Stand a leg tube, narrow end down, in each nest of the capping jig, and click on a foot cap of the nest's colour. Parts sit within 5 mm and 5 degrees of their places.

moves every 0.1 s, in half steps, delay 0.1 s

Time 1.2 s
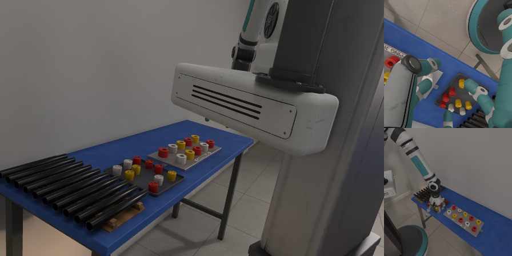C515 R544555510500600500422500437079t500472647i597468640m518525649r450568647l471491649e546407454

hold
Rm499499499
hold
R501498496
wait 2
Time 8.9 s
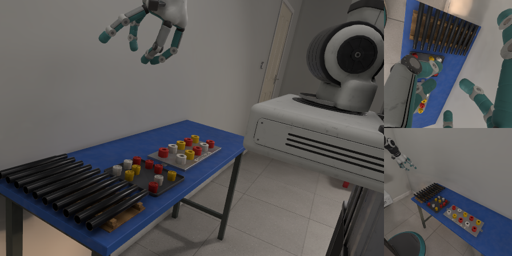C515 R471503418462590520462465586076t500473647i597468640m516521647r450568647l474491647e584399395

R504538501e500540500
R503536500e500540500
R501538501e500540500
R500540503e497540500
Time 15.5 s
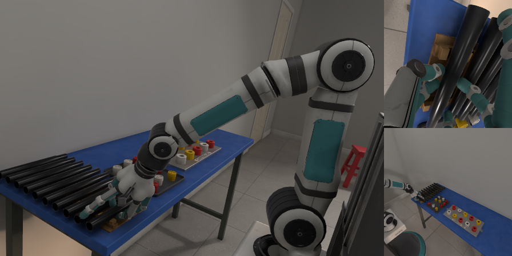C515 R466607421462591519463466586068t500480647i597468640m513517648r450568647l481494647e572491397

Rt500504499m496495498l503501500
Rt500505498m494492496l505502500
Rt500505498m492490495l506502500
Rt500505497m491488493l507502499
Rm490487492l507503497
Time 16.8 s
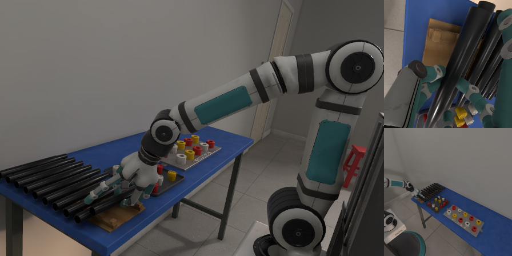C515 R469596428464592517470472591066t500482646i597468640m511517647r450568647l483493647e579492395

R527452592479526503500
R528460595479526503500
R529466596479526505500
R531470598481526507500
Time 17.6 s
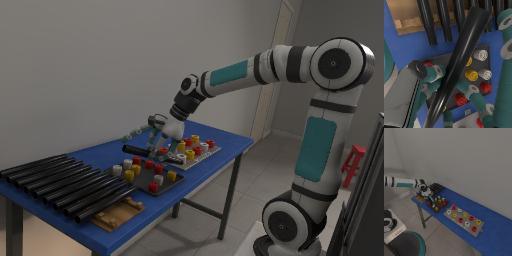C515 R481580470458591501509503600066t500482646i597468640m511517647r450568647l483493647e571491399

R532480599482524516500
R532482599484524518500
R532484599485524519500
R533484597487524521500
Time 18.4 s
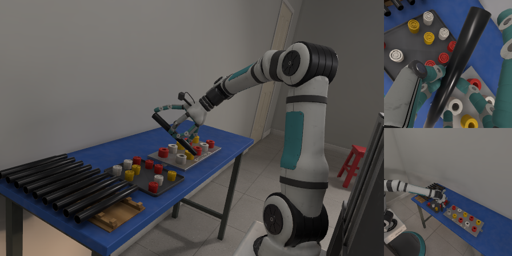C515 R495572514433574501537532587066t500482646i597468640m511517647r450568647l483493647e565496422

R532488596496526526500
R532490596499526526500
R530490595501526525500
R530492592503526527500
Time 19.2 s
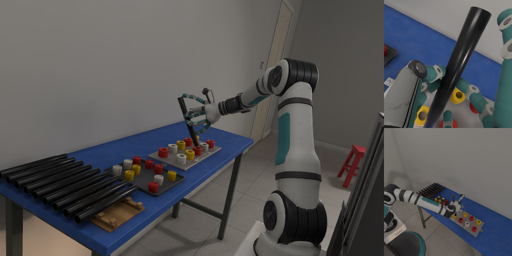C515 R507568558415542531551551569066t500482646i597468640m511517647r450568647l483493647e569506445

R527496586510528522500
R526496585511528523500
R526496582512528522500
R524498581514530521500
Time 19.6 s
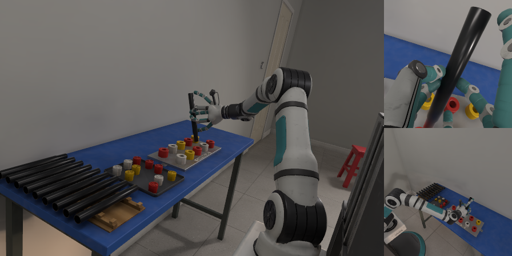C515 R514567578417524551555556562066t500482646i597468640m511517647r450568647l483493647e570512454

R523500580514530521500
R523504580515530519500
R521506575514528518500
R516508563511522512500
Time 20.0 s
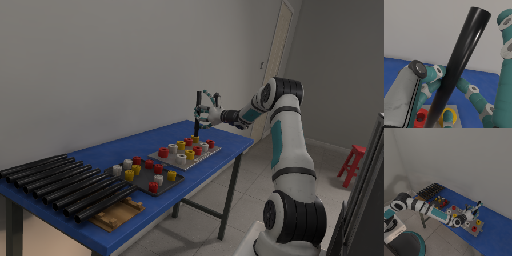C515 R520567597428507569559559555066t500482646i597468640m511517647r450568647l483493647e569521463

R512506546507514507500
R505502524
hold
hold
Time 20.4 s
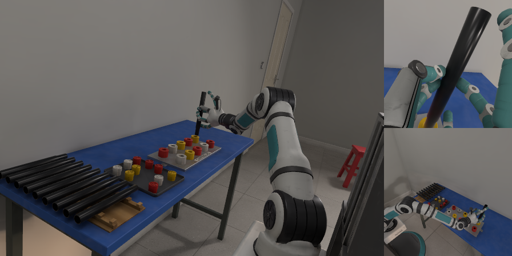C515 R522568607434501575561559553066t500482646i597468640m511517647r450568647l483493647e569526466

hold
hold
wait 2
R498494493
hold
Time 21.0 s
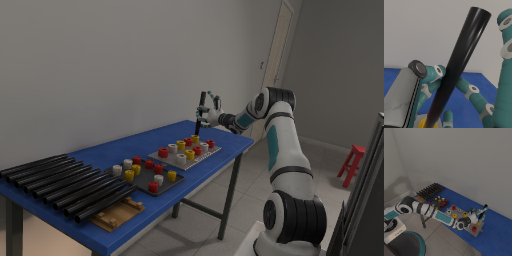C515 R522568606434501575561559553066t500482646i597468640m511517647r450568647l483493647e569525466

hold
hold
R497504500507500501500
R494510500514500499500
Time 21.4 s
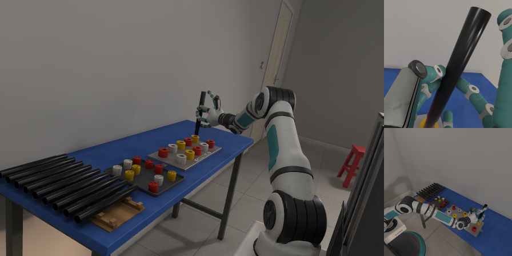C515 R522568606434501575561559553066t500482646i597468640m511517647r450568647l483493647e569525466

R494514500511500499500
R499512499
R503514497
R503516497
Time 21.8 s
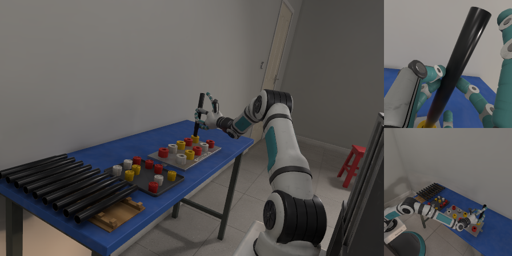C515 R521572606434495575561555557066t500482646i597468640m511517647r450568647l483493647e568528468

hold
R500500497
hold
hold
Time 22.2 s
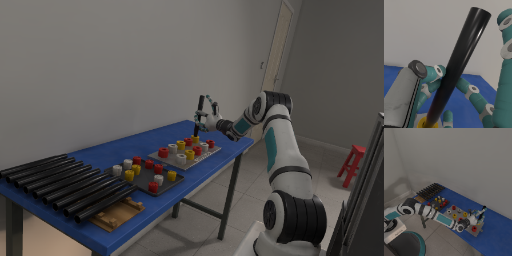C515 R521574606434495575561555557066t500482646i597468640m511517647r450568647l483493647e568529469

R500510497
R500522497
R501528499
R501524499
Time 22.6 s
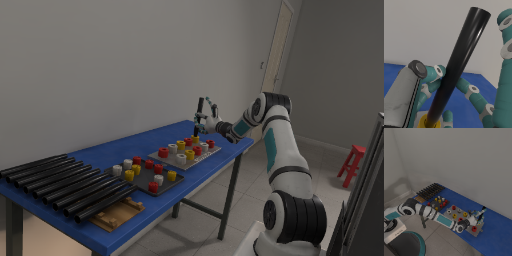C515 R521578606434495575561555557066t500482646i597468640m511517647r450568647l483493646e568531470

R501512499
R500504497
hold
hold
Rt500492500m503505500l492497500
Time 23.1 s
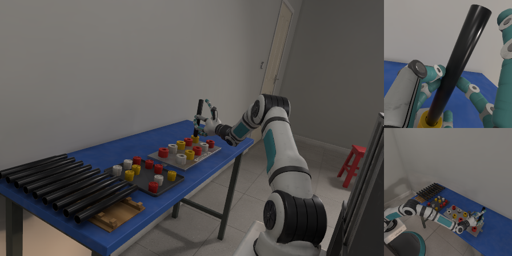C515 R521580606434495575561555557066t500481646i597468640m512516647r450568647l484492646e568532471

Rt500487499m505507500
Rt500487498m504507499l492498499
Rt500493500m503505500l492499500
Rt500502501m500501500l496501501
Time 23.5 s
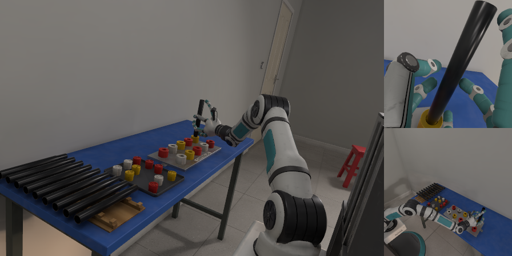C515 R521580606434495575561555557079t500468645i597468640m516522646r450568647l476489645e568532471

Rt500505501l499502501
Rt500505501
hold
hold
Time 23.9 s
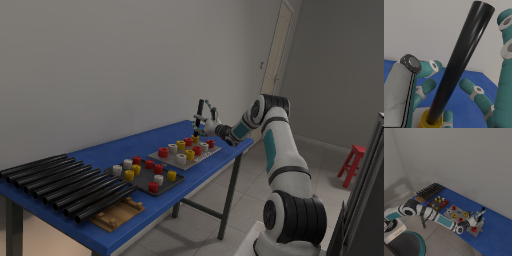C515 R521580606434495575561555557076t500473647i597468640m516522647r450568647l474491646e568532471

hold
hold
hold
hold
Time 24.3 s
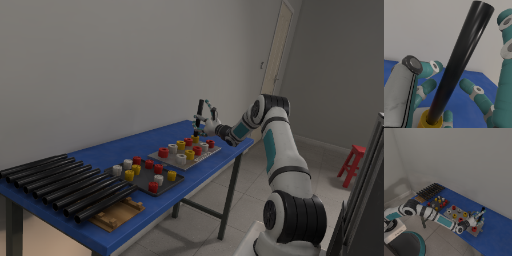C515 R521580606434495575561555557075t500474647i597468640m516521647r450568647l475491646e568532471

hold
R512494478
R519492458499498499500
R518490438496488496500
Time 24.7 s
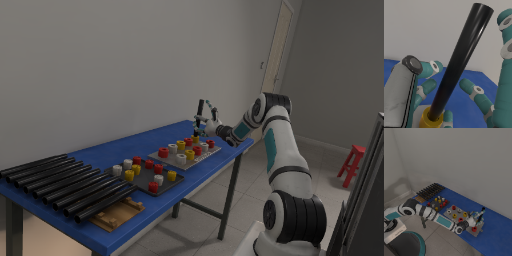C515 R522580603434496575561555557075t500474647i597468640m516521647r450568647l475491646e568531470

R510494426492478490500
R503496422491472486500
R495496422489470485500
R492498423489470485500
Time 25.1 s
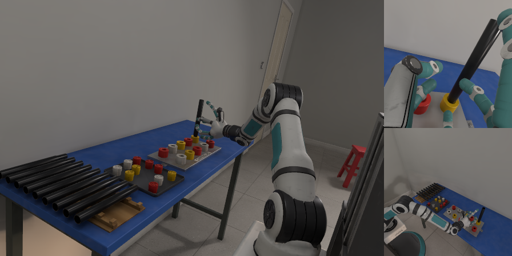C515 R523580585421507561555554564075t500474647i597468640m516521647r450568647l475491646e573519461

R489498423491470483500
R485498422490468481500
R482500422490468481500
R482500422490470481500
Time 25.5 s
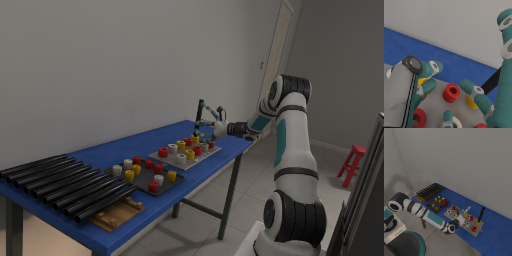C515 R520580568412522542547552571075t500474647i597468640m516521647r450568647l475491646e574513455

R479500419492472479500
R477498418493472478500
R474500418495470476500
R474500418496472475500
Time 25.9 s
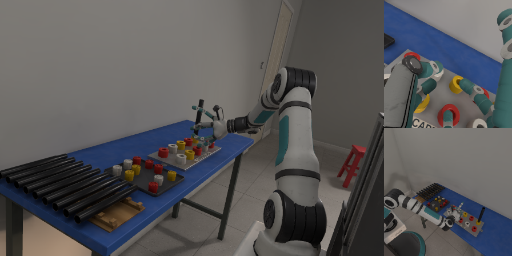C515 R514581550410538521539549578075t500474647i597468640m516521647r450568647l475491646e572507447

R473502416496472475500
R470500414497472476500
R470502414500474476500
R469502412501474474500
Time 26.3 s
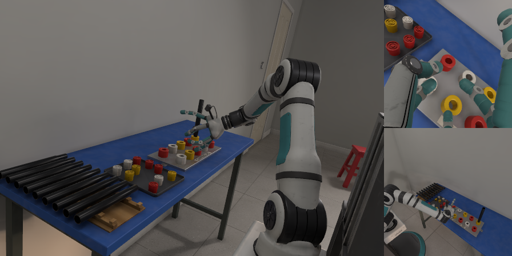C515 R508582530416555503532543584075t500474647i597468640m516521647r450568647l475491646e569502438

R467502414504474474500
R466502413506476476500
R466502410507476474500
R465502407509476475500
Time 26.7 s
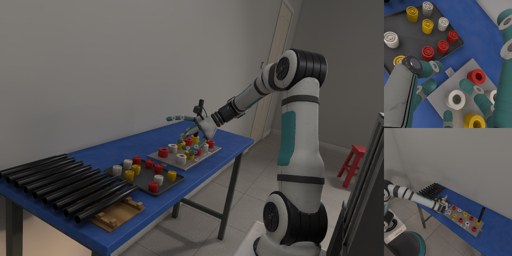C515 R501584510429570492523534591075t500474647i597468640m516521647r450568647l475491646e566497426

R464502406510476477500
R463504407513478477500
R463504407514478478500
R463504407516478479500
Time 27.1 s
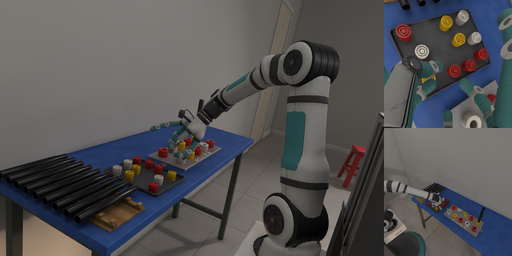C515 R493585490445583489512521597075t500474647i597468640m516521647r450568647l475491646e566493412

R463506407517478481500
R463506407519480485500
R461506409521480486500
R461506409522478488500
